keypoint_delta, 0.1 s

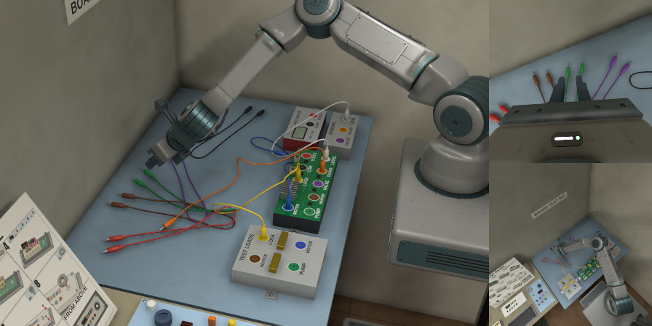R -208 919 1277, -54 76 36, 56 1 83, 22. Base. Camera 1008, 1 58 81, 100 -1 0

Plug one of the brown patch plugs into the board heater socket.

R484513491480486482469487488 B500500500
